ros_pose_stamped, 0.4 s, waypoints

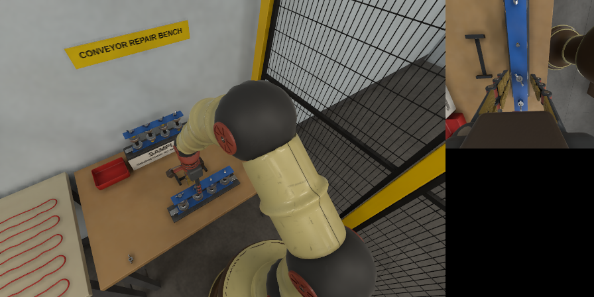R 483 154 148, 0 0 -100, -97 -26 0, 50. Base. Camera 49 171 937, 59 -19 -79, -30 -95 0
pose: {position: {x: 0.4828, y: 0.1543, z: 0.1479}, orientation: {x: 0.794, y: -0.608, z: -0.002, w: 0.001}}
gripper: {position: 0.0505}
base: {forward: 0.0000, left: 0.0000, turn_left: 0.000}

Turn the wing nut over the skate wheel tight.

pose: {position: {x: 0.4828, y: 0.1530, z: 0.1479}, orientation: {x: 0.794, y: -0.608, z: -0.002, w: 0.001}}
gripper: {position: 0.0105}
